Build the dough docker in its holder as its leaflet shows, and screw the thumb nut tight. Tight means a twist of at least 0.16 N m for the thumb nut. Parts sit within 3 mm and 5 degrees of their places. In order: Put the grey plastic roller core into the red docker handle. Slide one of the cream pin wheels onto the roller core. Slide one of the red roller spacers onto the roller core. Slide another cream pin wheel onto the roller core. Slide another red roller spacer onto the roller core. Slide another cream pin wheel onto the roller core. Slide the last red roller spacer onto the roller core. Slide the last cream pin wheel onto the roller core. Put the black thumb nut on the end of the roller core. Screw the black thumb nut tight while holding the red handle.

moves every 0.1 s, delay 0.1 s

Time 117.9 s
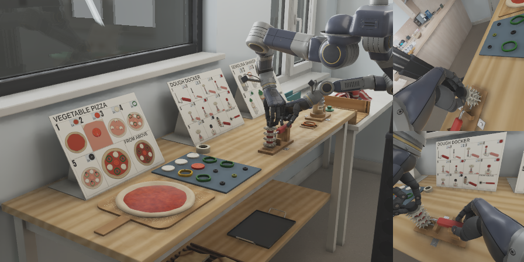C517 R596656767461574445418500558005t515533624i515562626m506544574r490540566l479539560e716612779 L576646738500600501482499598022t515472624i524434625m507434625r490457556l478458551e560554704

hold
L501500499500500500500
hold
Rt499500500 L501499499
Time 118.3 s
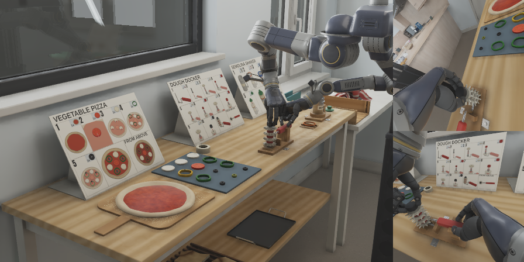C517 R596656767461574445418500558005t516533624i515561626m506544574r490540566l479539560e716612779 L576646738500600500486500599022t515472624i524434625m507434625r490457556l478458551e560554704

Lt500492498i499505499m500503499
Ri500501500 Lt500497500i500502500m500501500
Lt500501500i500499500m500499500
Lt500502500i500498500m500498500
Lt500503500i500497500m500497500
Lt500504500i500496500m500496500
Rt498500500i499500501 Lt500505500i499496500r500502504l500502504
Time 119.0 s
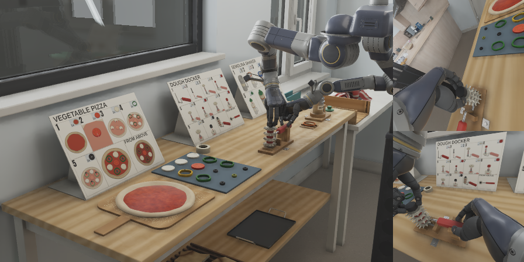C517 R596656767461574445418500558005t516533624i516561625m506544574r490540566l479539560e716612779 L576646738500600500485500599028t516474624i524431626m507432625r490457556l478458551e560554704

Ll500501503
Ri499500500 Lm500499500r500502507l501502505
Lr500500504
L500500499500496500500r500500504l500500502
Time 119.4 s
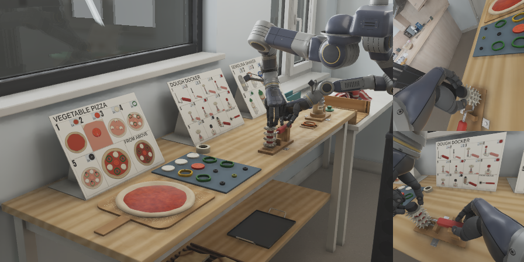C517 R596656767461574445418500558004t515533624i515561626m506544574r490540566l479539560e716612779 L576646738500600500486500599036t515479624i524427626m507428625r490459560l478460554e560554704

L500500499500478500500l500500502
L500500498500458500500r500500502
L499500498500449500500r500500502l500500502
L499499498501448500500l500500502
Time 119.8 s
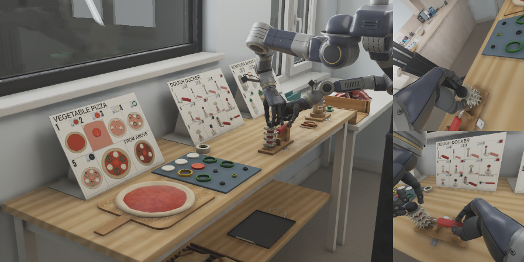C517 R596656767461574445418500558004t515533624i515561626m506544574r490540566l479539560e716612779 L576646738500600500454500589036t515479624i523427626m507428625r490459564l478461557e556556700

L500499498501448500500r500501501e479498464
L500499499501448499500l501500501
L500499499501448499500
Ri500500499 L500499498500448500500
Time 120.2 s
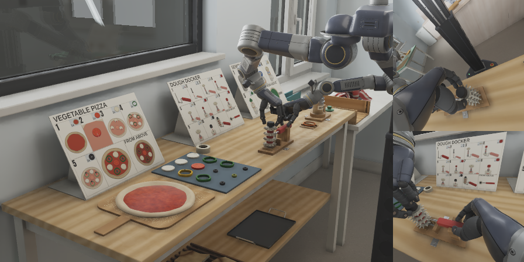C517 R596656767461574445418500558004t515533624i515561626m506544574r490540566l479539560e716612779 L575646738499600500404499529036t515479624i523427626m507428625r490460566l478461559e547556685

L501500498500447500500
L501500499501447500500e495480464
L501499498501448500500
Rt500501499i500501500 L501499498501448500500
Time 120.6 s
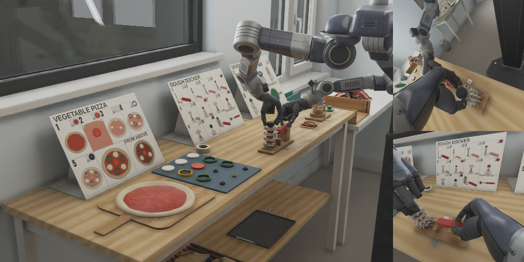C517 R596656767461574445418500558004t515533624i516561625m506544574r490540566l479539560e716612779 L575646738500600499418499443036t515479624i523427626m507428625r490460566l479461560e543546665

Rt500505498i500497499m500500498r500500499l500500499 L502500499501448500500
Rt501507498i501495499m500500497r500500497l501500497 L502500499501449500500
Rm500500497 L501499499501456500500
Rm500500497r500500497l501500497 L500498500501464501500e515484528
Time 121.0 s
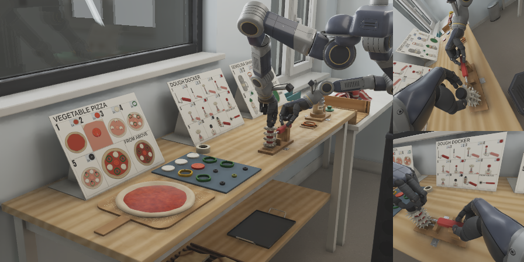C517 R596656767461574446418500558000t515536623i516559624m506544573r490540565l479539558e716612779 L576646738501600500474500404036t515479624i523427626m507428625r490460566l479461560e548534670

Rm500500497r500500497 L500499499500467501500e509496521
Rm500500497l500500498 L500500498499461500500e504508518
Rm500500497r500500497l500500498 L501500499500453500500e493527511
Ri500498499m500500497l500501498 L502501498499449501500e485548508
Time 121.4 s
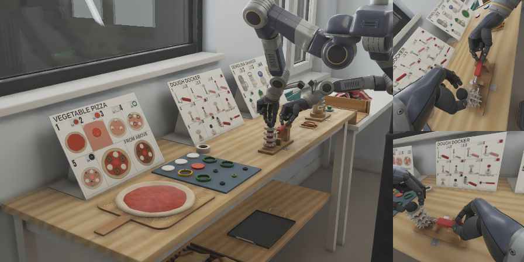C517 R596656767461574446418500558000t516538623i516559625m506544569r490540561l479539555e716612779 L575645739501600501531501405036t515479624i523427626m507428625r490460566l479461560e552531680

Rt499501500m500500497r500501498 L501501497499448500500
Rl500501499 L502501498499448500500
Rt499502499i500497499r500502499 L502500500500448500500e510530532
L502499501500448500500
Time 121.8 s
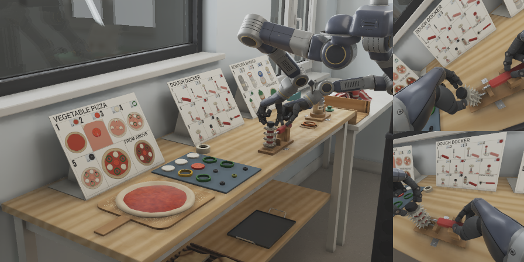C517 R596656767461574446418500558000t516538623i516559624m507544565r490541559l479540553e716612779 L575646738501600500589500455036t515479625i523427626m507428625r490460566l479461560e549549687

Rt499503499 L502499502500447500500e513525526
Rr499501499 L502500501500447500500e514518523
Rl500501499 L501500500500449500500
L501500500500466500500e507513510
